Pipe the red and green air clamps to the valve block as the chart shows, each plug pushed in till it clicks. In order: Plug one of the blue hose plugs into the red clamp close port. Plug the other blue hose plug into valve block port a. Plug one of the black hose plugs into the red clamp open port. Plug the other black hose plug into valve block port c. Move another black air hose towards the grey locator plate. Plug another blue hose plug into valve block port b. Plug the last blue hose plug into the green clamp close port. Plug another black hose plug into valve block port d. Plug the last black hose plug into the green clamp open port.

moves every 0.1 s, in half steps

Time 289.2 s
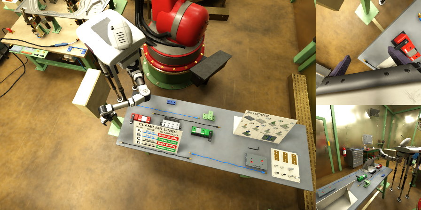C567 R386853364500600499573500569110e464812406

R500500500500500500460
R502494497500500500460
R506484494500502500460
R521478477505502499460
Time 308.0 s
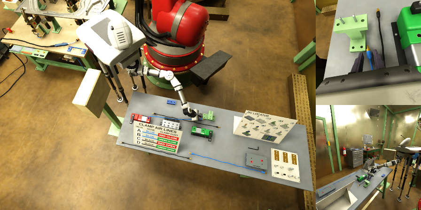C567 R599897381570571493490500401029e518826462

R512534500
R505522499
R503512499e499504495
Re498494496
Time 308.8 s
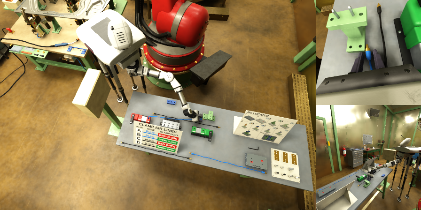C567 R600901381570571493490500401026e518829460

hold
hold
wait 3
R500484500
R501468503499498502500
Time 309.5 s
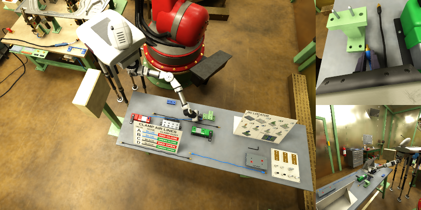C567 R600900381570571493490500401014e518829460

R504456512496488514500
R509456524490476529500
R510460529485468537500
R508466533481466540500
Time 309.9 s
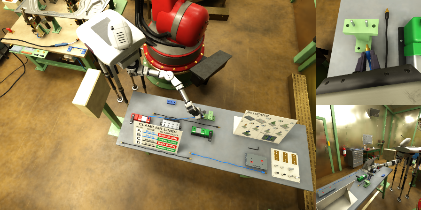C567 R601892385558581497505493400014e518827461

R507472535478468541500
R509474536474468540500
R509476536472468539500
R508476533470470535500
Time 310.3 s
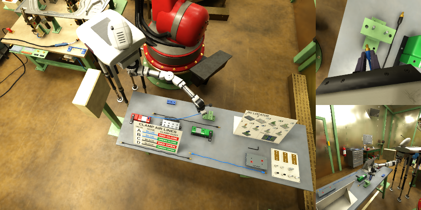C567 R603886393534594492532480407014e517829460

R507476532466470533500
R507478535463470531500
R506478534459472529500
R504478533457474526500e519500577
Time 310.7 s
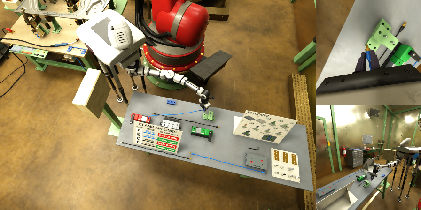C567 R604881400516595472556468423014e519830465

R500476531454474522500e521506601
R493472528455476520500e515516611
R460462520463482522500e509512615
R423456508475488527500e501502603
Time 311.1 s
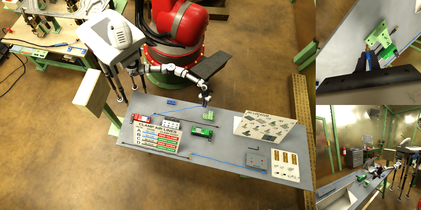C567 R602876405509584447572458446014e522832488

R397458492487492530500e497488580
R387470479498492531500e495486551
R384478468503490530500e493480535
R384482464503486530500e495486527
